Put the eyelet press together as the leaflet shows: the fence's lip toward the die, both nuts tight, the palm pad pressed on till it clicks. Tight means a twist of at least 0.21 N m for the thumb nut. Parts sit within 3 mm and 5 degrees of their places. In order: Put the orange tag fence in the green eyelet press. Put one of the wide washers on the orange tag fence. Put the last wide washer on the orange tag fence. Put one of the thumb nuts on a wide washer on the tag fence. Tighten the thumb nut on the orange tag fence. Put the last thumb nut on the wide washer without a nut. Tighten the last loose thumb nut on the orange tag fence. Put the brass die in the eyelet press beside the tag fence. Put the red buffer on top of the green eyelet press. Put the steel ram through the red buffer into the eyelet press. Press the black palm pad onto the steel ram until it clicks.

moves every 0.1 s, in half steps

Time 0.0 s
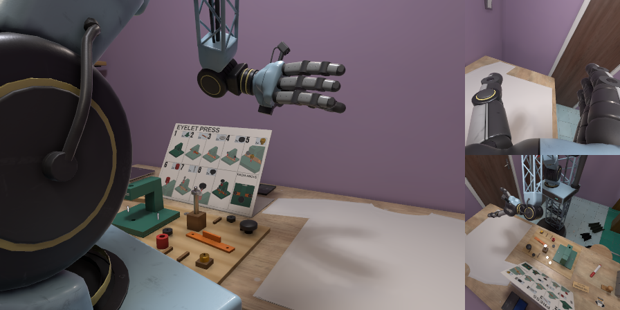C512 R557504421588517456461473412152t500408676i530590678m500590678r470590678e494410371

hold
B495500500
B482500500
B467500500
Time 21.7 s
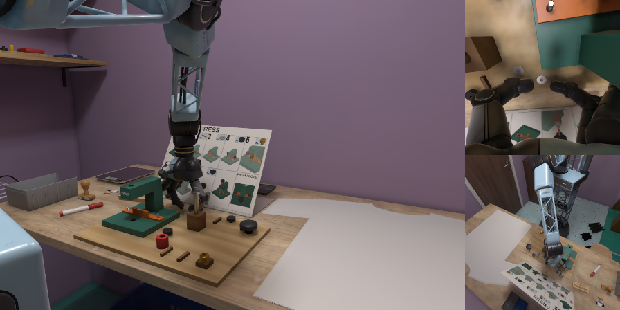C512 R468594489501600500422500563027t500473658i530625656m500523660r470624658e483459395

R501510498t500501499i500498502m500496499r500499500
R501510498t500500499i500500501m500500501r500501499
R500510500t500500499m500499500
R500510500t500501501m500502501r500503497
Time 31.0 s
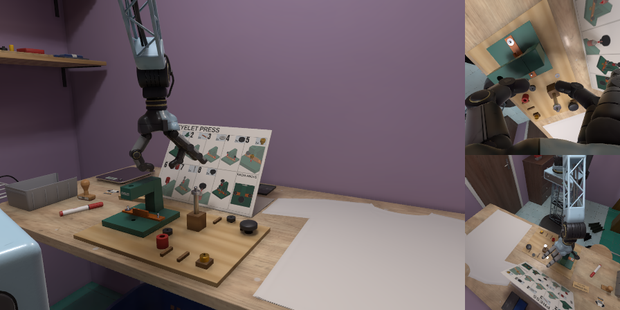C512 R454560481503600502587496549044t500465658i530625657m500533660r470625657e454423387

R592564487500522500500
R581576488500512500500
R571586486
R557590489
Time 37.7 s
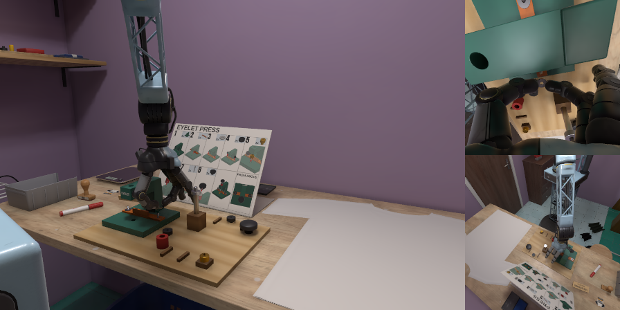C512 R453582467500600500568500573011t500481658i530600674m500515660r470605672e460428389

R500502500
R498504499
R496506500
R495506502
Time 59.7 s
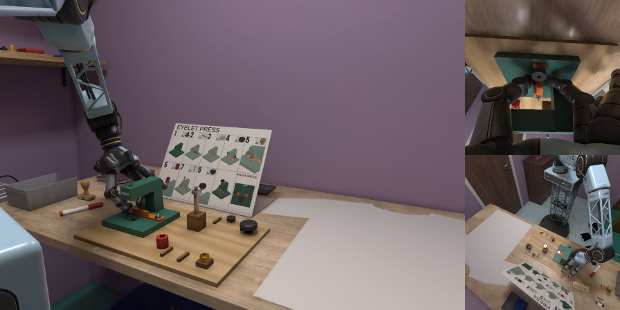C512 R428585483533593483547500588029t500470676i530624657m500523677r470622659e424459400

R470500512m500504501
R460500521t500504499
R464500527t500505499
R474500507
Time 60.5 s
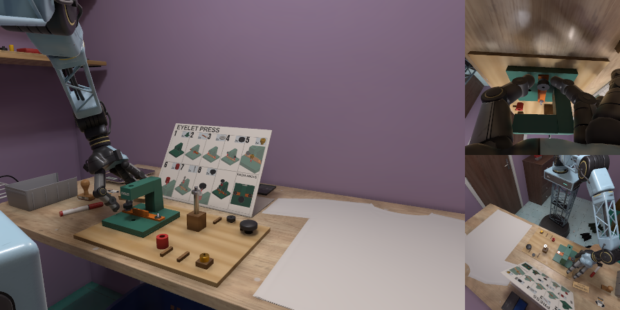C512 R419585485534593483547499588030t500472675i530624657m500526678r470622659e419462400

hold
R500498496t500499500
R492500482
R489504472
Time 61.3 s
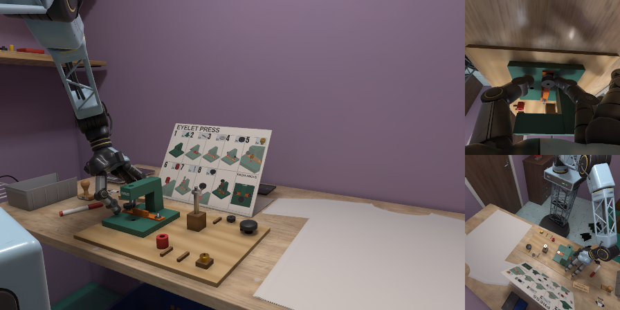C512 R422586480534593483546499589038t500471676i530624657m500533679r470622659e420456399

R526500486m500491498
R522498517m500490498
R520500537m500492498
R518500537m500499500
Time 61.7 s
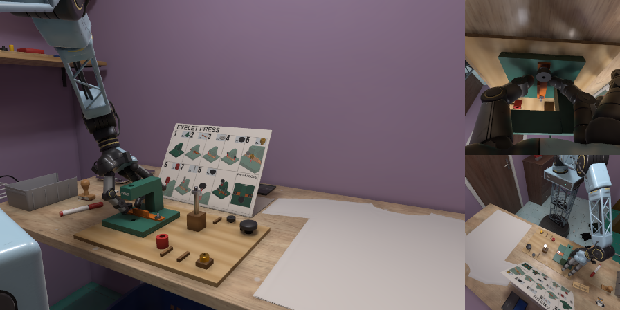C512 R427586482534593483547499588029t500471676i530624657m500523677r470622659e423457399

R495500524m500503501
R472500513
R458500521t500504499
R464500527t500506499
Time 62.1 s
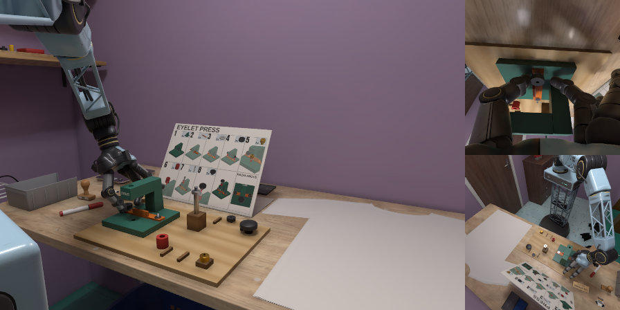C512 R424586485533593482547500588036t500467677i530624657m500526678r470622659e421463400

R473500509t500507499
R478500479t500507499
R478496462
R484496462t500500499
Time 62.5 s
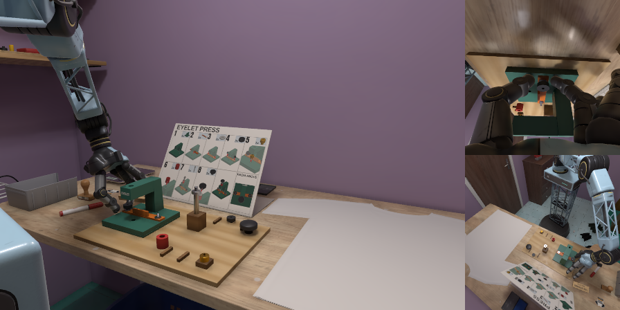C512 R418586483534593483547499588030t500473676i530624657m500526678r470622659e418462399

R508498478t500498500
R532500488
R542502479m500495499e526476499
R538502467e525468496
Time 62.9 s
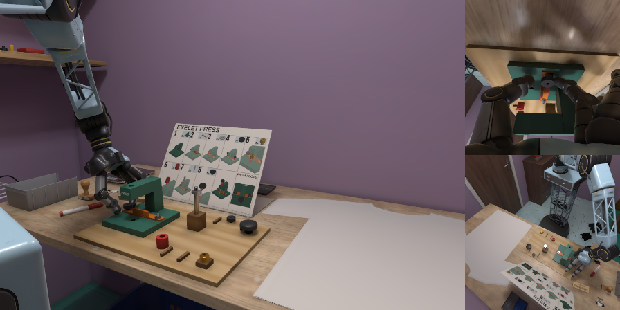C512 R422586480534593483546499589038t500472676i530624657m500533679r470622659e420456399

R528500487m500491498
R521498518m500490498
R520502537m500493498
R518502537m500499500
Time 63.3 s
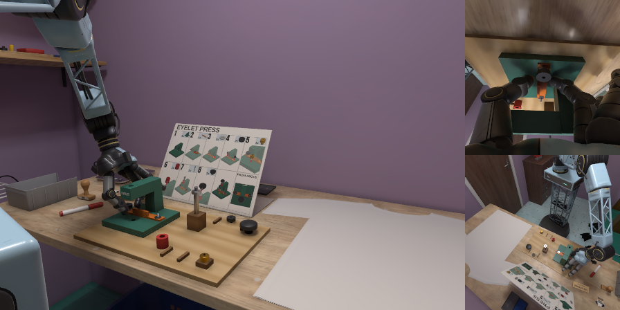C512 R427586482534593483547499588029t500471676i530624657m500524677r470622659e423457400

R496500522m500503501
R472498513
R458500521t500504499
R464500529t500506499
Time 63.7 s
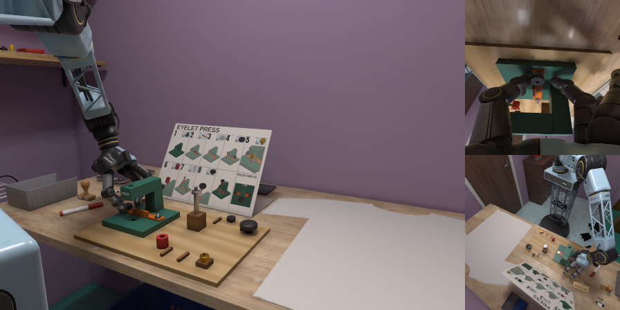C512 R424586486534593483547500588036t500467677i530624657m500526678r470622659e422463401

R473498509t500507499
R478498479t500507499
R478496462t500505499
R482498461t500500499
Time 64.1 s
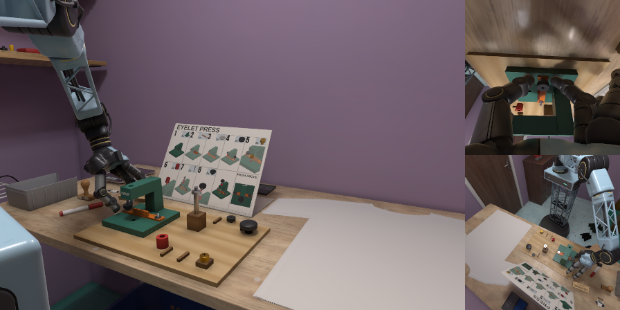C512 R418586483534593483547499588030t500473676i530624657m500526678r470622659e418462400

R508500478t500499500
R533500487t500498500
R543500477m500496499
R538500467m500493498
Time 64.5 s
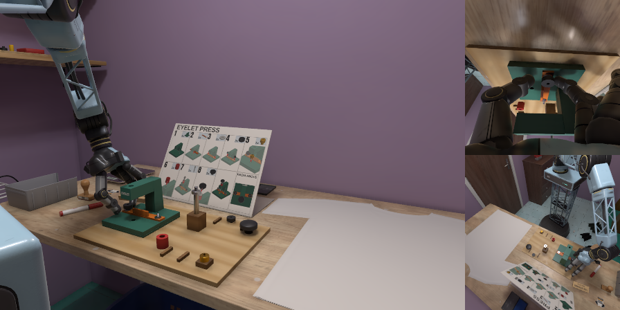C512 R422586480534593483546499589038t500472676i530624657m500533679r470622659e420456399

R528500489m500491498
R521500518m500490498
R520502537m500493498
R518500537m500499500
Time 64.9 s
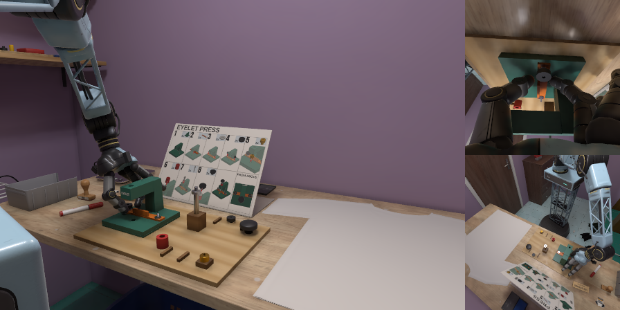C512 R427586482534593483547499588029t500472676i530624657m500524677r470622659e423457399

R495500524m500502501
R472500513m500503501
R458500521
R464500527t500506499
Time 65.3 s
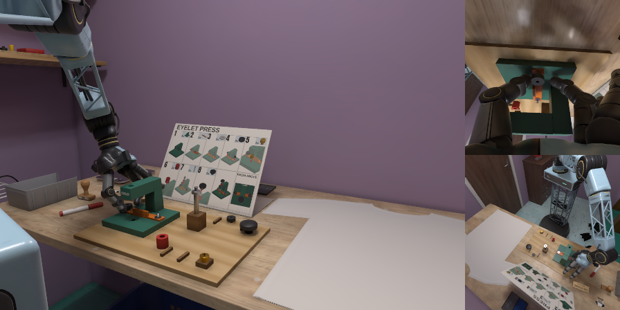C512 R424586486533593482547500588035t500467677i530624657m500526678r470623659e421463400

R473500509t500507499
R481500482t500507499
R487496478
Rt500500499
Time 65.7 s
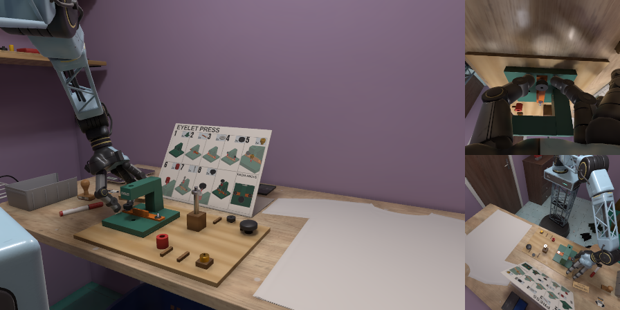C512 R419586485534593483547499588030t500473676i530624657m500526678r470623659e419463400

Rt500499500
Rt500498500
R500500496
R492500482
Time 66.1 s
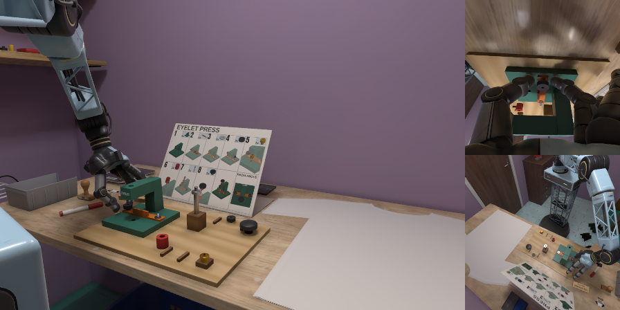C512 R419586484534593483547499588031t500472676i530624657m500526678r470623659e419463400

R489502472
R506500479
R531500486
R543500477
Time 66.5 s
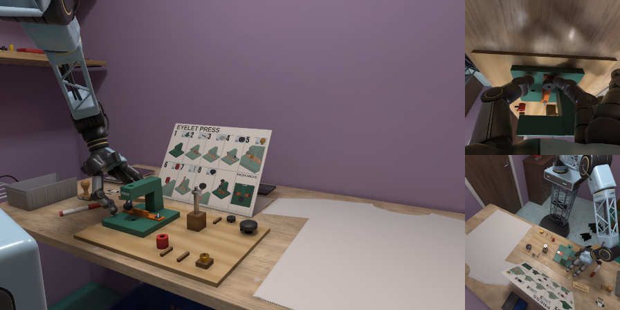C512 R420586481534593484546499589037t500472676i530624657m500532679r470623659e419458399

R540500468m500493499e525468496
R528500487m500491498e523490502
R523500519m500490498
R520502537m500493498
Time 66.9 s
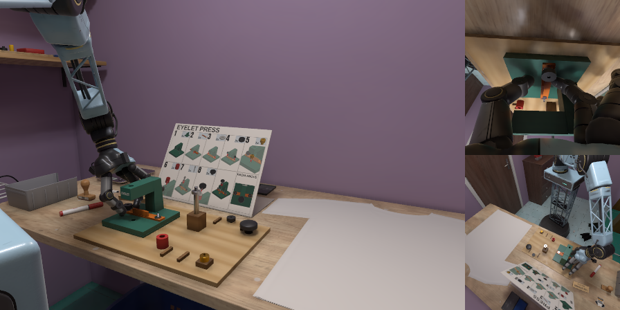C512 R426586479534593483547499588031t500472676i530624657m500526678r470623659e423455399

R518502537m500499500
R496500522m500502501
R471498515m500503501
R458500521
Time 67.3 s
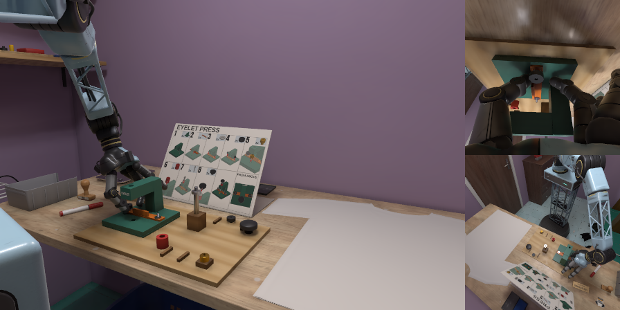C512 R426586484533593482547500588035t500467677i530624657m500525678r470623659e423462400

R464500529t500506499
R474500507t500507499
R478500479t500508498
R478496462t500505499
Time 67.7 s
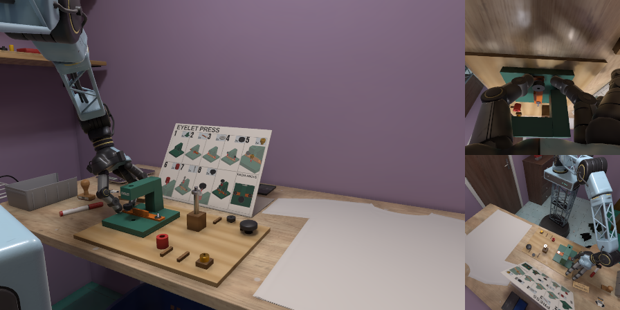C512 R420586486534593483547499588031t500472676i530624657m500526678r470623659e419464400

R482498461t500501500
R508498478t500498500
R532500488
R544500480t500498500
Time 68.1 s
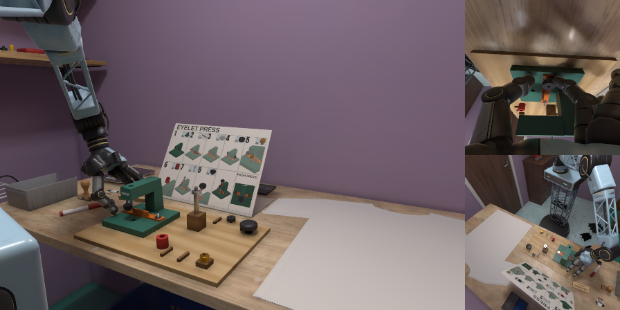C512 R420586481534593484546499589036t500472675i530624657m500531679r470623659e419458399

R538500467m500494499
R528500487m500491498
R521500518m500491498
R520502537m500493498
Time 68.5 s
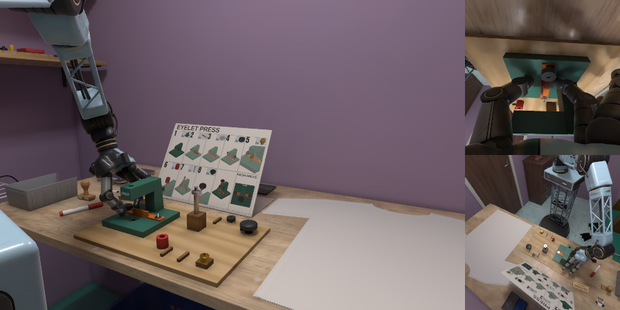C512 R426586479534593483547499588031t500471675i530624657m500526678r470623659e422456399

R518500537m500499500
R496498522m500502501
R471498515m500503501
R458500521t500504500
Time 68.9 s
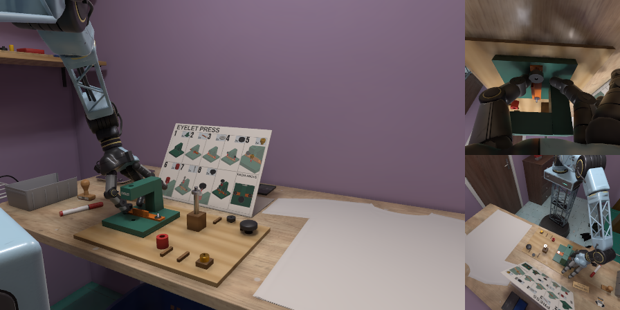C512 R426586484533593483547500588035t500467677i530624657m500525678r470623659e422462400

R464500527t500506499
R473500509t500507499
R478500479t500508498
R478496462t500505499
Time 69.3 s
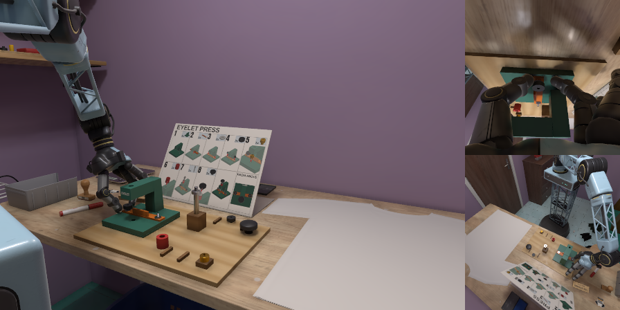C512 R419587486534593483547499588031t500472676i530624657m500526678r470623659e419464400

R484496462t500501500
R508498478t500498500
R533500487
R543500477m500495499
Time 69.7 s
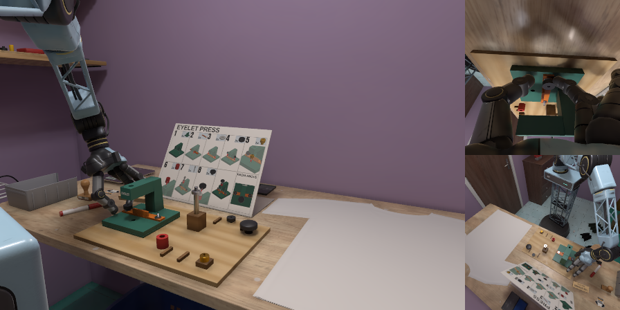C512 R419586481534593484546499589036t500472676i530624657m500531679r470623659e419457399

R540502468m500494499
R531502486m500490498
R523500519m500489498
R520500537
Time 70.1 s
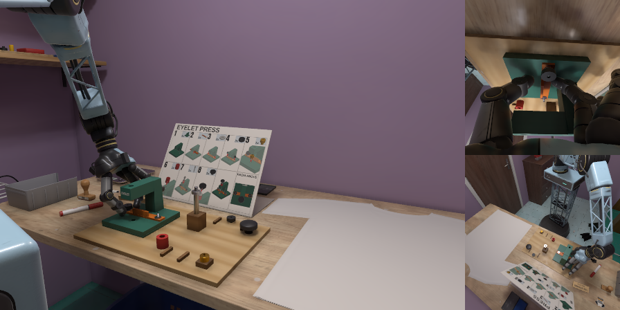C512 R426586480534593483547499588031t500471675i530624657m500526678r470623659e422455399

R516500536m500500501
R496500522m500503501
R472500513t500501500
R460500521t500504500
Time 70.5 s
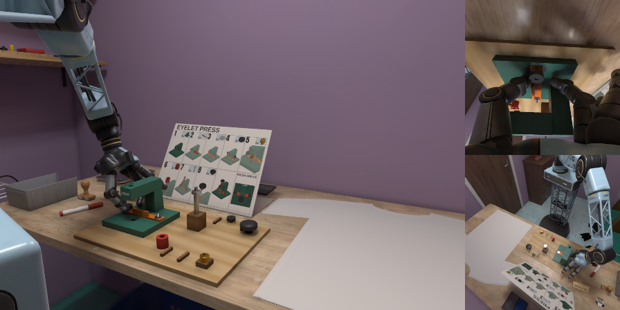C512 R426586484533593482547500588035t500467676i530624657m500526678r470623659e422462400

R464500527t500506499
R471498510t500508499
R479500482e497484497
R487496478t500504499e500476496
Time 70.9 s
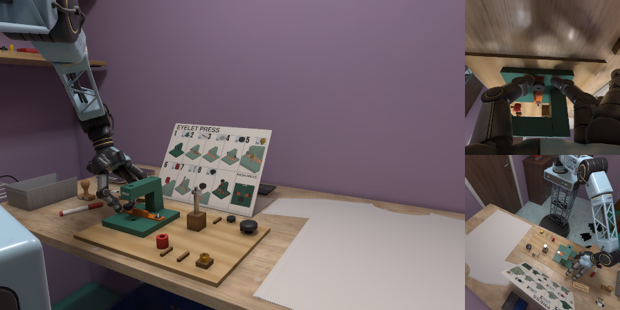C512 R419586486534593483547499588031t500472676i530624657m500526678r470623659e419464400

Rt500500499
Rt500499500
Rt500498500
R503500499
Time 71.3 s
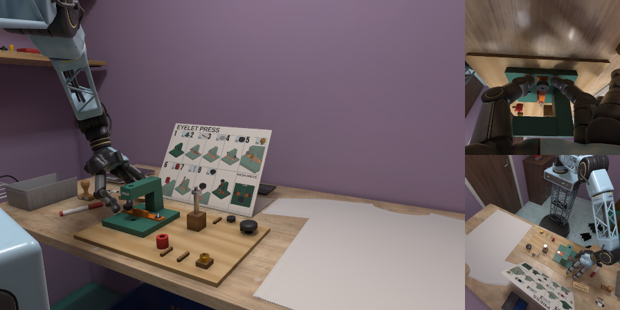C512 R419586485534593483547499588030t500472676i530624657m500526678r470623659e419463400

R508500496501492498500
R511500493499482497500
R516498491498468495500
R519500488497456490500
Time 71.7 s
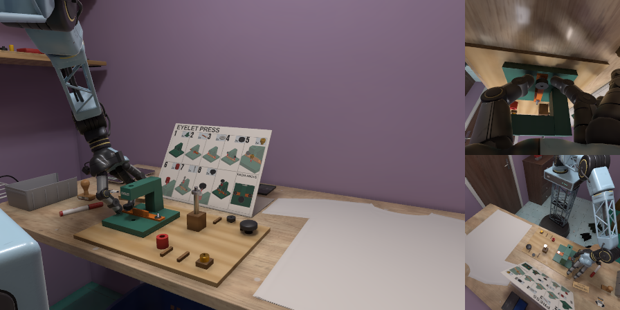C512 R421586484537592487535499594031t500471676i530624657m500526678r470623659e419460399

R512500492497446486500
R500500494497440486500
R496500494499438487500
R498498493503442486500
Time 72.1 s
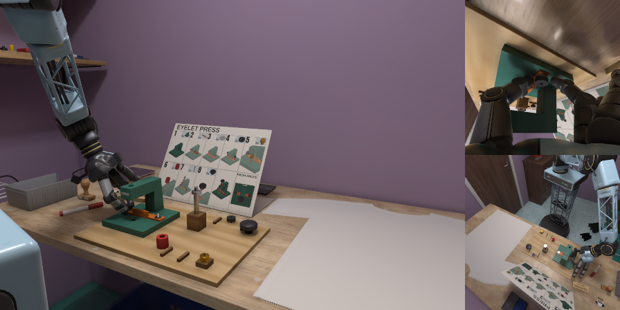C512 R423587483548588503494500600032t500471676i530624657m500526678r470623658e413452396

R498498493502458490500
R498500495500474494500
R502500501501488496500
hold
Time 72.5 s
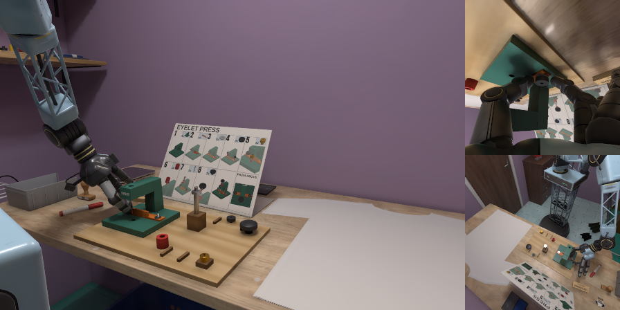C512 R423587482551585515472500596032t500471676i530624657m500526678r470623658e409447393

hold
R500500500500500500500
Rt500501500m500498500r500502498
R499500497t500500501m500494500
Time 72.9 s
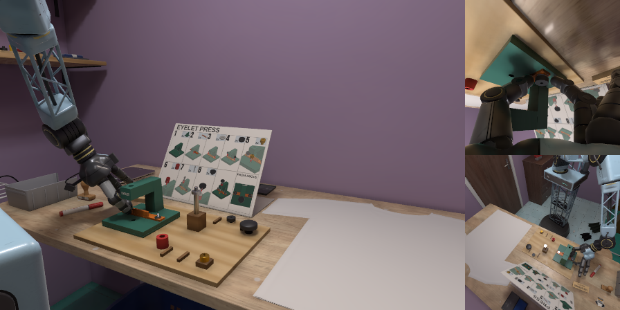C512 R422586482551585515471500596032t500471676i530624657m500526678r470623659e408447393

Rt500500501
R501500498500498500500t500499500m500494500r500502498
R501498498t500503499m500496499
Rt500511496i500496503m500485494r500499500
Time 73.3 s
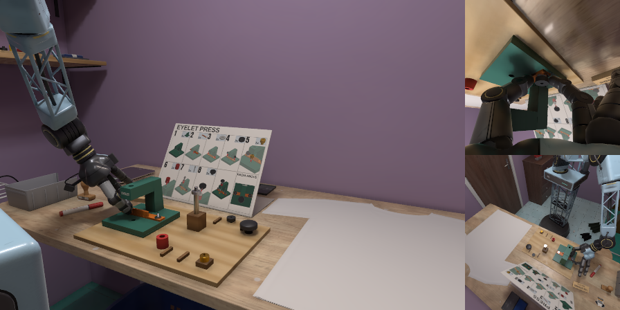C512 R422586482551585516470500596027t500471676i530624657m500522679r470622659e408446392

Rt500520493i500494505m500472487r500497503
Rt500525490i500492506m500462480r500494505
Rt500523491i500492506r500493505
Rt500523491i500492506m500462481r500493505
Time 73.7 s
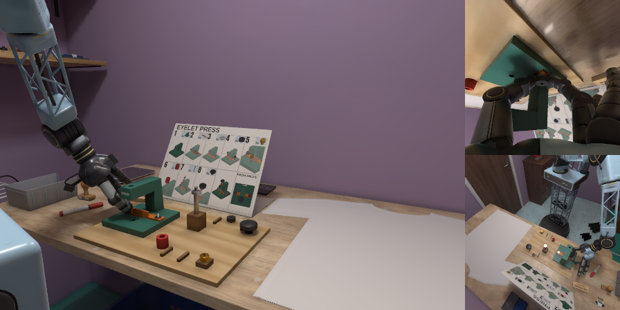C512 R422587482551585516470500596021t500476675i530617663m500520678r470616665e408446392

Ri500492505r500494505
Ri500492505r500492505
Ri500492505m500463481r500494504
R503498499500502500500i500494504r500498501
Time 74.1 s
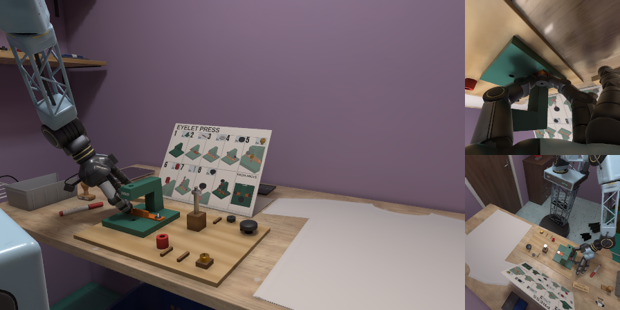C512 R422587482551585516470500596020t500476675i530607669m500520678r470604673e408446392

R502498501500508500500t500519493i500494504m500468485
R502498501500516500500t500520492i500493504m500466483
R500498500500524500500t500523491i500493504m500463481r500505497
R500498500500530500500i500493504
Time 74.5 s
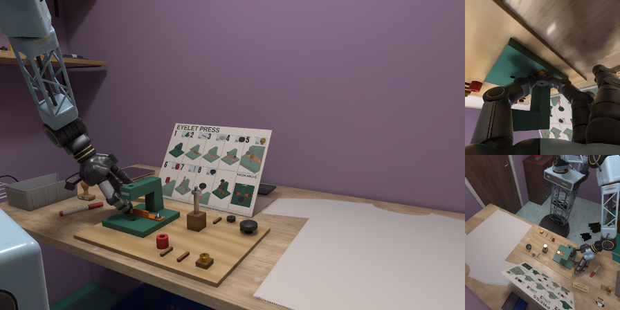C512 R422587482552585511480500598021t500476675i530600674m500520678r470603673e408449393

R502498501500534500500i500495503
R502498501500534500500
R504498501500534500500
R504498501500534500500
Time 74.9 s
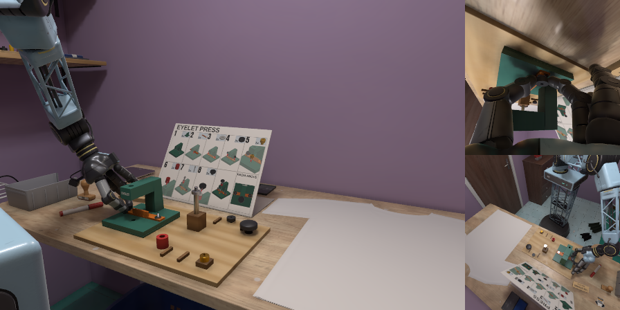C512 R422587483553585498504499600019t500477675i530595676m500520678r470607671e409457396

R504498501500534500500
R504498500500532500500
R504498500500532500500
R504498500498534499500
